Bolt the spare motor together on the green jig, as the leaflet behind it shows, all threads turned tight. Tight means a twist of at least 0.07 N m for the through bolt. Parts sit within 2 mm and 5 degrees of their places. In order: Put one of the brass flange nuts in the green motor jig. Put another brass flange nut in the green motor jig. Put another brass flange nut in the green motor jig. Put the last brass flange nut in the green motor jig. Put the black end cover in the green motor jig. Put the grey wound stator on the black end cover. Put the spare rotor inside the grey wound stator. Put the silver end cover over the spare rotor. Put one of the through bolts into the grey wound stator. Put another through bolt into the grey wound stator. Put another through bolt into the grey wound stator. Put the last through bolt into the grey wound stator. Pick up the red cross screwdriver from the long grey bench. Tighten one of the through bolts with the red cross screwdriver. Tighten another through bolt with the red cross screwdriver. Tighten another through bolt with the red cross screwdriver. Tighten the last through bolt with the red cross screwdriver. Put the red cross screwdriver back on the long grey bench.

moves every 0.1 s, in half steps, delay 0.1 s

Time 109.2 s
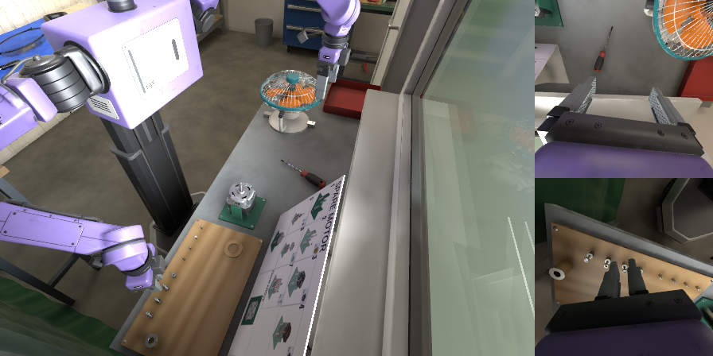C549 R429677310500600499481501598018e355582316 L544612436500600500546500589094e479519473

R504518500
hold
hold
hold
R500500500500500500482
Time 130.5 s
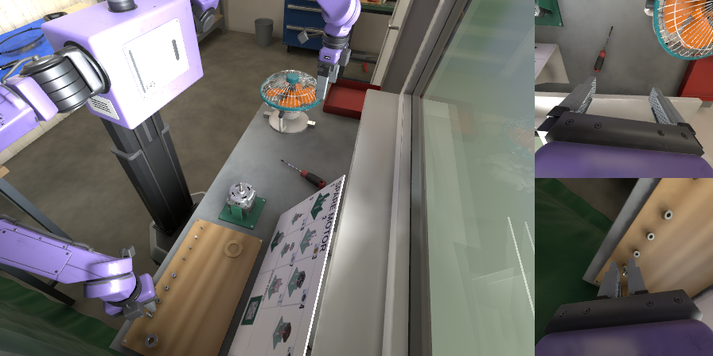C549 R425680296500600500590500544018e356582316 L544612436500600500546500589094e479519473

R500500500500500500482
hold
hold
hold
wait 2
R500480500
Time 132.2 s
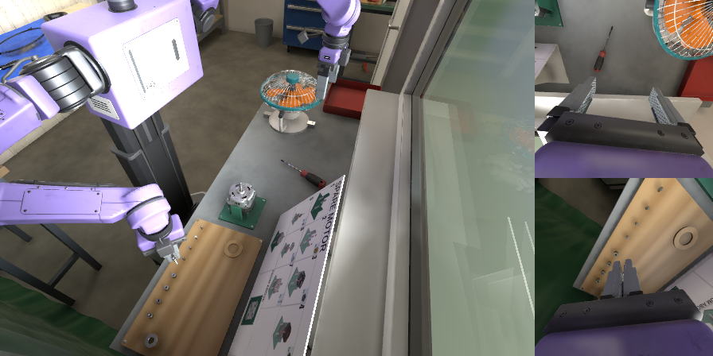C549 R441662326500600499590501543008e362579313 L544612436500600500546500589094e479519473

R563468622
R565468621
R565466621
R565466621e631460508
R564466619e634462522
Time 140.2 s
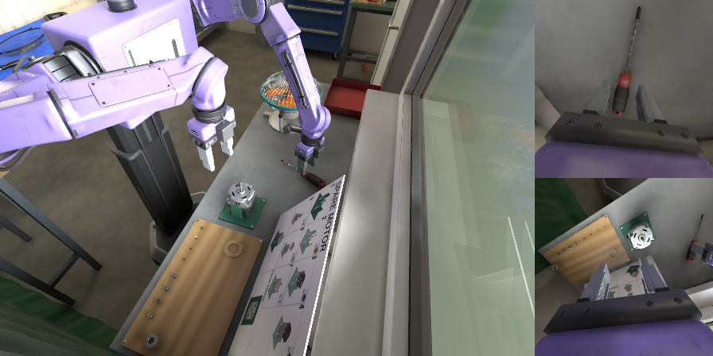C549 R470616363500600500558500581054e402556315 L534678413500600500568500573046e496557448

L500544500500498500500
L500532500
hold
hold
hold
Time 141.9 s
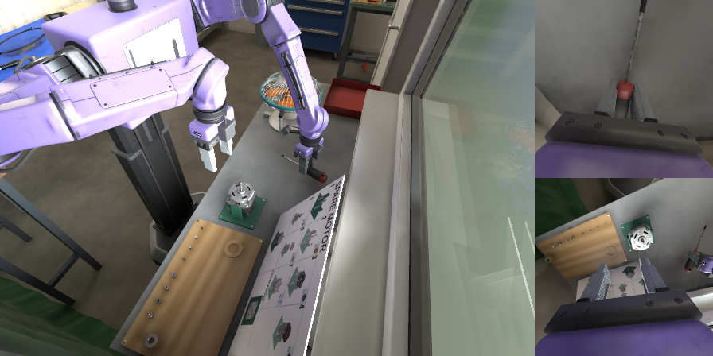C549 R470616363500600500546500589054e402556315 L534677412504600495569500573028e495554448

R500500500500454500500 L478434481470512471500
R502500499500454500500 L479440478467512470500
R500500500500454500500 L479448478468510472500
R500500500500454500500 L479452478466510472500
R498500501500454500500e503516497 L478458481466510472500
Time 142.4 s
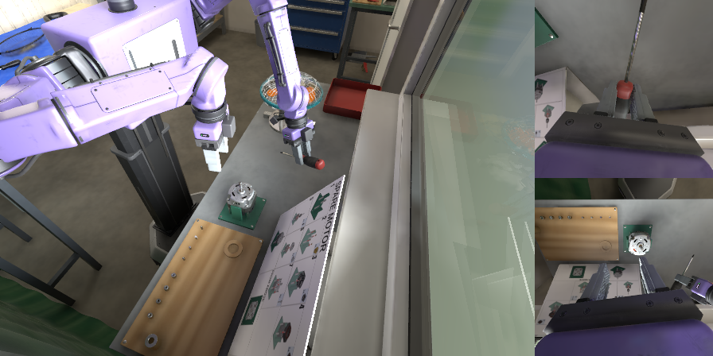C549 R470616363500600500512500599054e402559314 L530662408525593472575500567028e488537453

R500500500500456500500 L477460479464512473500
R501500502500456500500 L477464479464512473500
R500500500500454500500 L477468479464512473500
R500500500500454500500 L477472479462510474500
R500500500500454500500 L476474481462510474500
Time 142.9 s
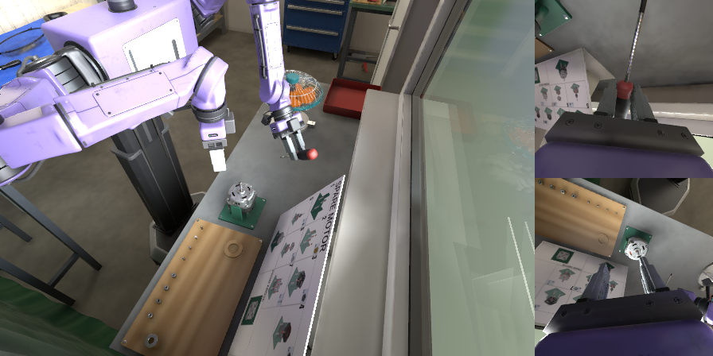C549 R470616363500600500478500598054e403562314 L525653403539576447580500560028e487533458

R500500500500454500500e503516497 L473476480463510476500
R500500500499454498500 L474478482461510476500
R500500500499454498500 L474480482461510476500
R500500500500454500500 L474482482459512477500
R500500500500454500500 L474484482459512477500
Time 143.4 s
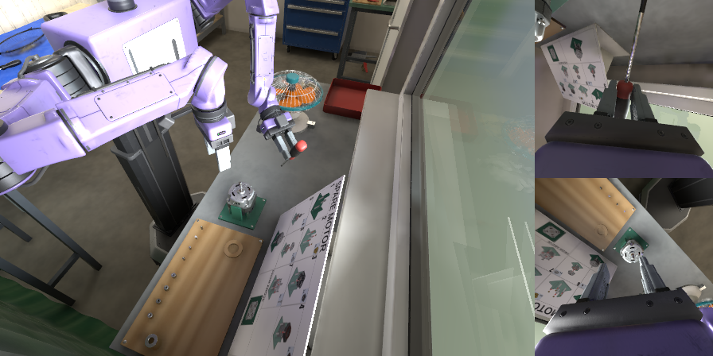C549 R470616363500600500445500584054e403564313 L519648399546549426585500553028e491539456

R500500500500456500500 L472486483460512479500
R500500500500456500500e504516499 L472486483460510479500
R498500501500456500500 L473488485462510480500e520568480
R498500501500454500500 L479490489468508484500e524560495
R500500500500454500500 L485492493477504490500e524546506
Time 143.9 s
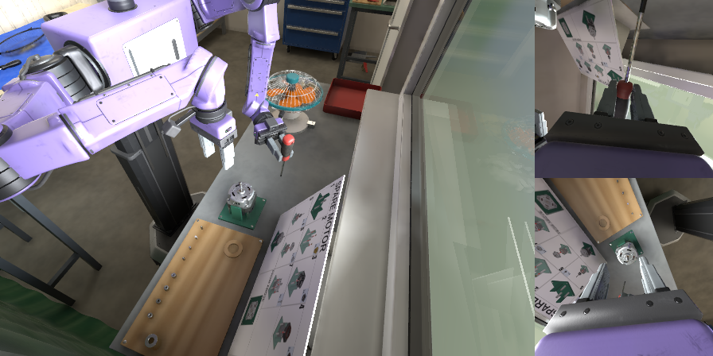C549 R470616363500600500420500560054e403567313 L513645395545518412589500545028e495552450

R501500502500454500500 L491496499487502494500e516526509
R501500502500454500500
R498500501500454500500
R499500498500454500500
R500500500500454500500
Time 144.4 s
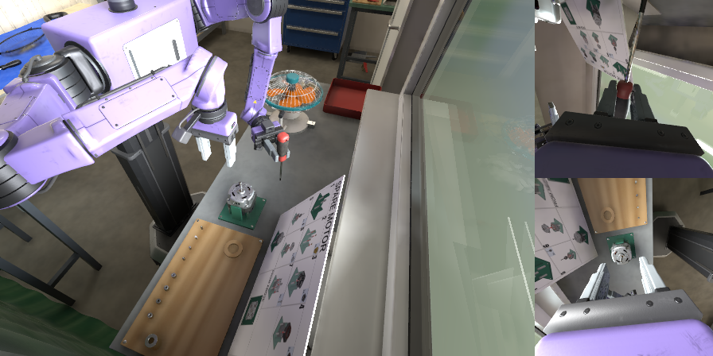C549 R470616363500600500404500529054e404570313 L511644394543506410590500544028e498558451

R500500500500454500500
R501498502500454500500
R500500500500456500500e504514500
R500500500500456500500
R498500501500456500500
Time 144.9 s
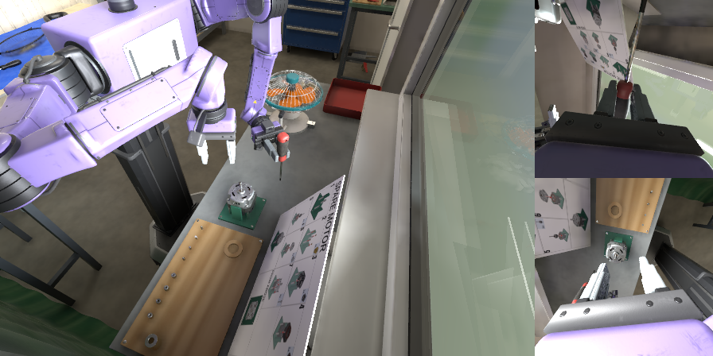C549 R470616363500600500400500494054e404571313 L511644394543507410590500544028e498558451

R500500500500454500500
R500500500500456500500
R500500500500464500500
R498498501500476500500e499512498
R498500501500486500500
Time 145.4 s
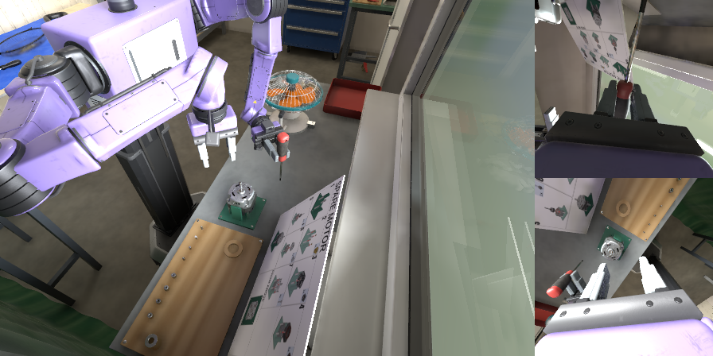C549 R470616363500600500407500462054e405574313 L511644394543507410590500544028e498558451

hold
R501500502
hold
hold
R500500500
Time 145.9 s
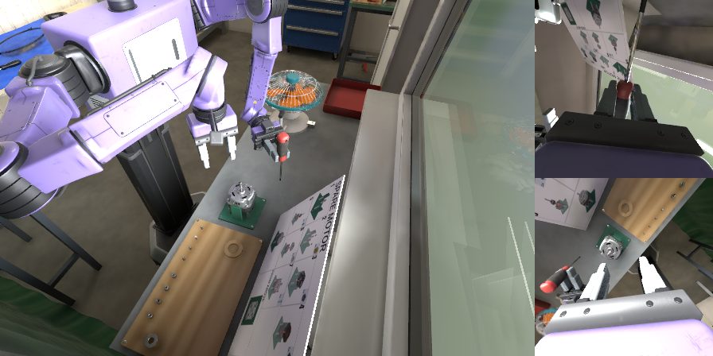C549 R470616363500600500410500456054e405575313 L511644394543507410590500544028e498558451

hold
R508500505
R524502519
R546504538
R571508557 L500500500498500501500
R588510569e598504544
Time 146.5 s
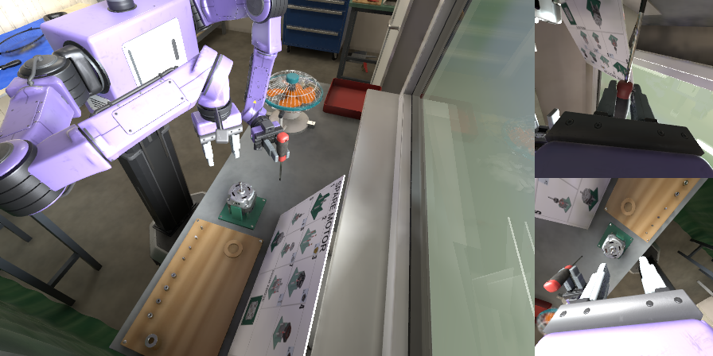C549 R474616366499600500410500456054e410575314 L511644394544507410590500544028e498558451

R595510575e605506557
R597510576e601510564
R597510576e599506574 L500498500
R596512577e592506580
R595510575e583506584
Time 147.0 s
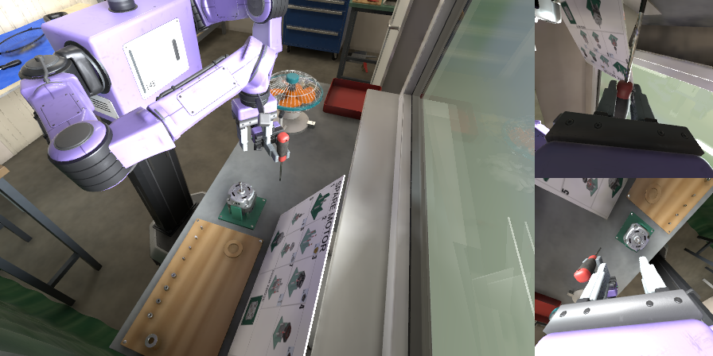C549 R493619382499600500410499457054e432575327 L511644394544506410590501544028e498558451

R583508567e568508577
R564506551
R540504532
hold
hold
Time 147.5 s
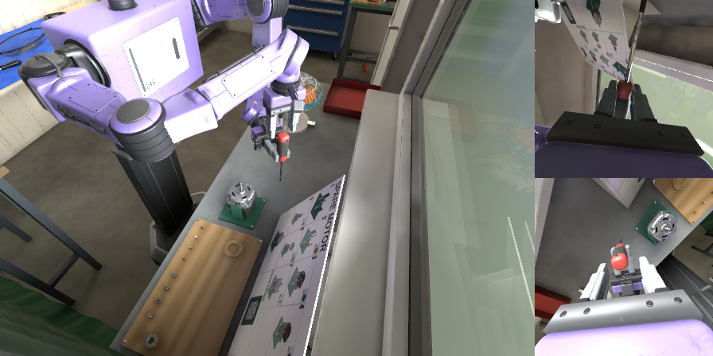C549 R510620395499600500410499457054e446576343 L511644394543506410590501544028e498558451

hold
hold
hold
hold
hold
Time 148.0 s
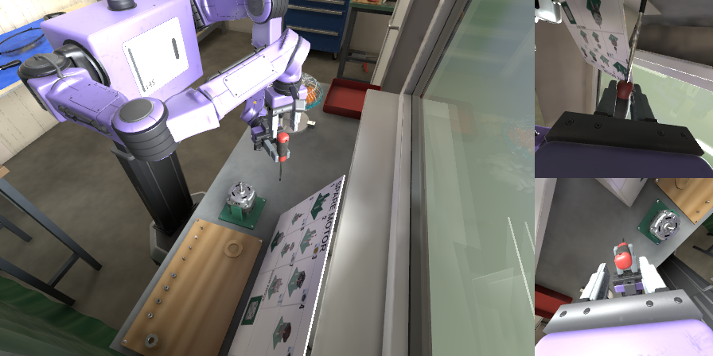C549 R510621396499600500410500457054e446576343 L511644394543506410590501544028e498558451

R500500500
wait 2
R501516502
R501534502
R498552501
R498558501e497534497
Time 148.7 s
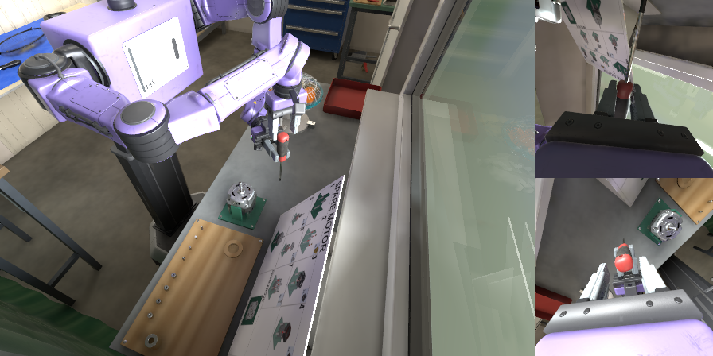C549 R511624396499600500410499456054e446577343 L511644394543506410590501544028e498558451

R498558501e497538499
R500554500e498538501
R500544500
R500532500
hold
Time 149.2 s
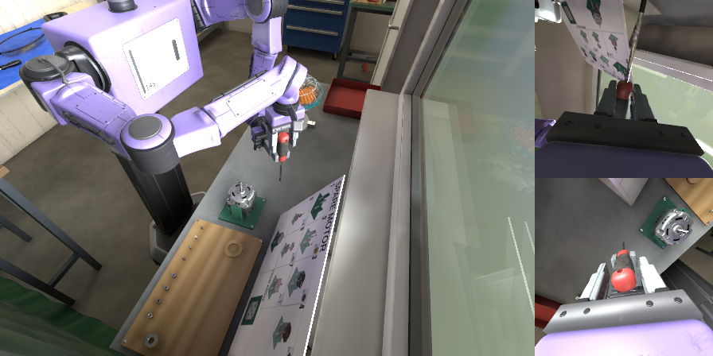C549 R511636396499600500410499457054e446585343 L511644394543506410590501544028e498558451

R500506500499500498500
hold
hold
hold
R500500500500500500460
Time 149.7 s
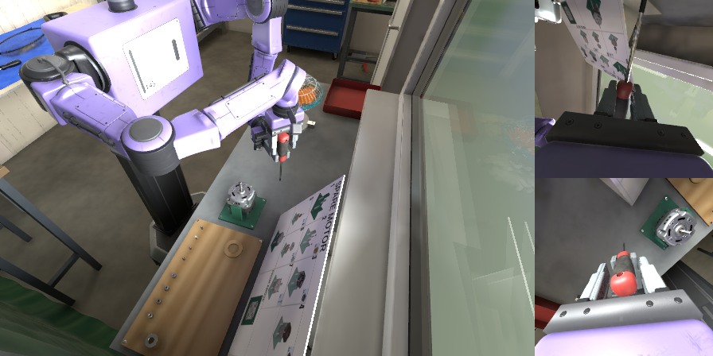C549 R511637396500600500410500457054e445586343 L511644394543506410590501544028e498558451

R500500500500500500460
R500500500500500500463
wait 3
L498498501500500500519
hold
hold
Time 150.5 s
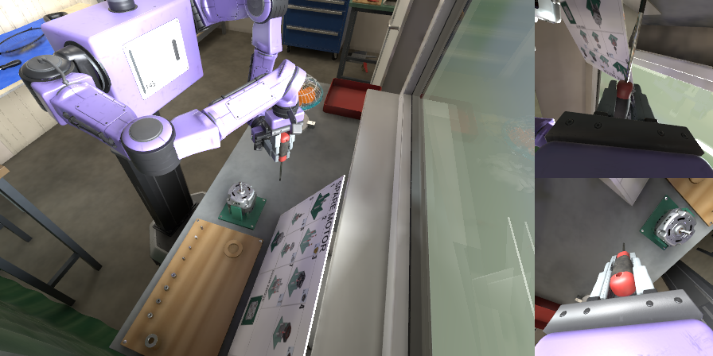C549 R511637396500600500410500457033e445586343 L511644394544506410590501544038e498558451

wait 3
L497500508
L490498523
L483498539
L475496552
L476496554
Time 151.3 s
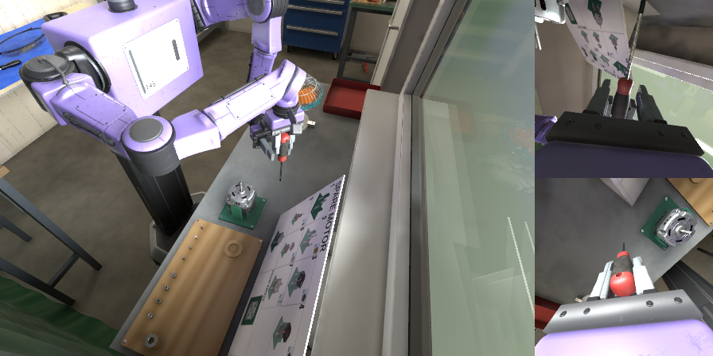C549 R511637396500600500410500457033e445586343 L510644397544506410590501544047e498558451

L477496547
L484496532
L492498518
hold
hold
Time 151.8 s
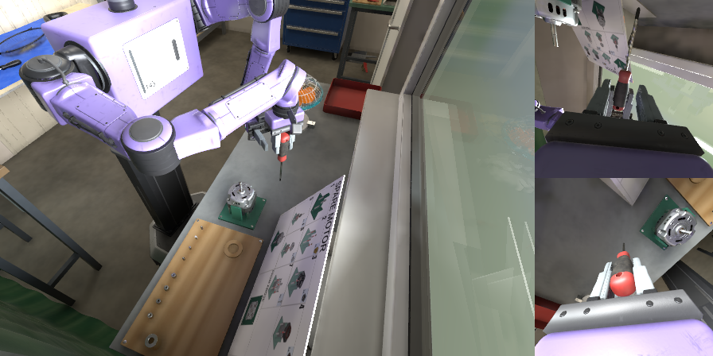C549 R511637396500600500410500457033e445586343 L505643406544506410590501544047e499558452

hold
R498480501500470500500
R497462499500438500500e500498500
R497444499500414500500e503494503
R497436499500408500500e504496505
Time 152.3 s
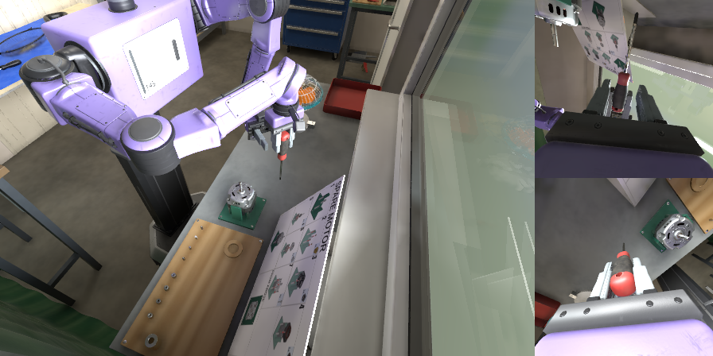C549 R510635396500600500418500443033e445585343 L505643406544506410590501544047e499558452

R495434498500408500500
R491438493500408500500
R476454481500408500500e487502482
R459474471500408500500e475520469
R447490462500408500500
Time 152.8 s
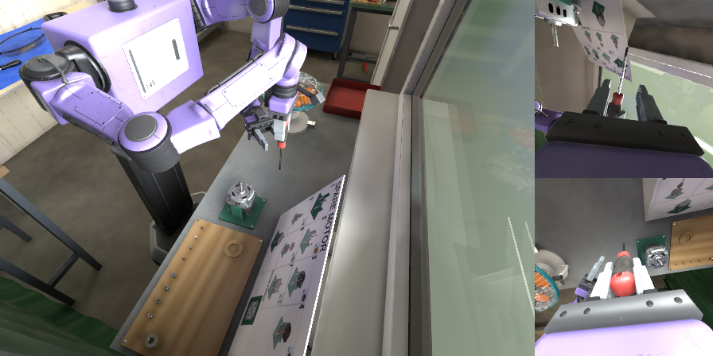C549 R509622395500600500473500404033e445584342 L505643407544506410590501544047e499558452

R444498459500408500500
R444500459501408502500
R445500461499408503500
R445502463499408503500 L500500500
R446506465500408500500e455510461
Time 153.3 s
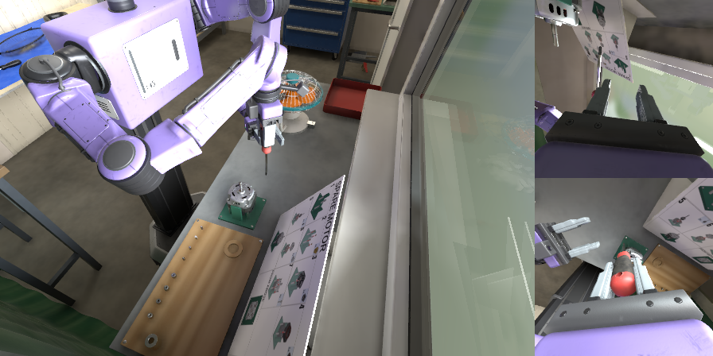C549 R497620386500600500542500409033e437590333 L505643406544506410590501544047e499558452

R457524471500408500500
R471540479500406500500
R485550489501406502500
R496546495500412500500
R500532500498440501500
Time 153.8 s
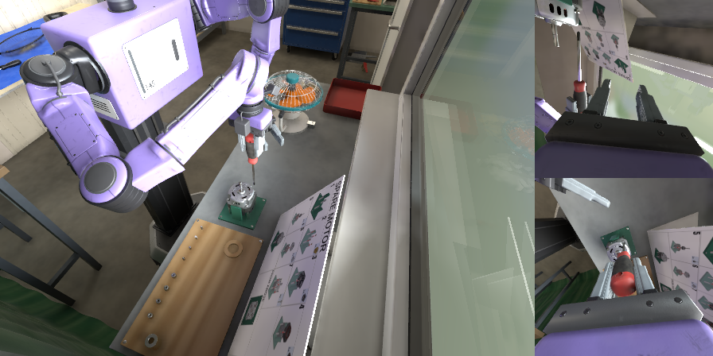C549 R489626380500600500591500458033e429598328 L505643406544506410590501544047e499558452

R501514502498470501500
hold
R500498500500498500500
Re500508504
R500500500
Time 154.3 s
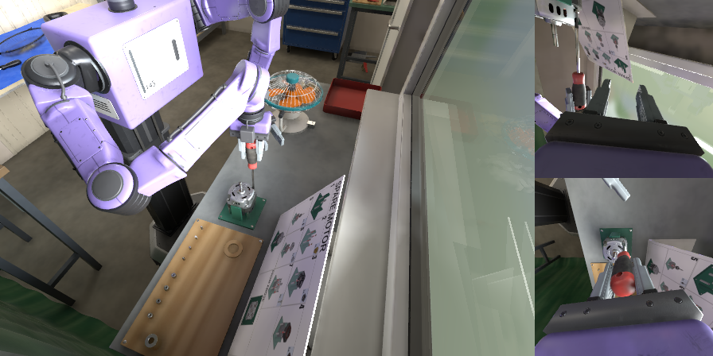C549 R489630380500600500599500484033e428603330 L505643406544506410590501544047e499558452

hold
hold
hold
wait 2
R500502500
R500504500
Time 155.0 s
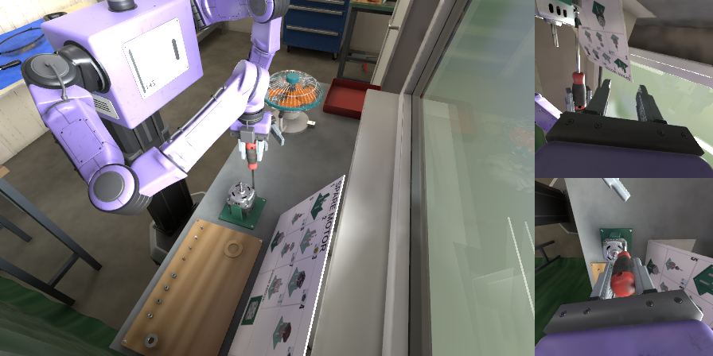C549 R489630380500600500599500484033e428604330 L505643406544506410590501544047e499558452

R500508500
R500508500
R500510500
R500508500
R500506500
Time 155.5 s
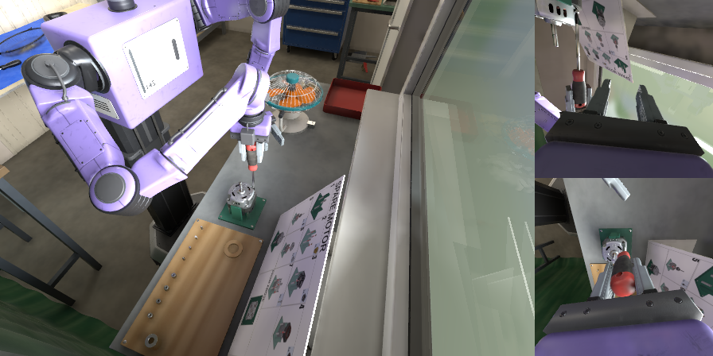C549 R489632380500600500599500484033e428605331 L505643406544506410590501544047e499558452

hold
hold
R499502498500548500500
R497502499500594500500e497470482
R497502499500630500500
R496502501498638501500e499458481
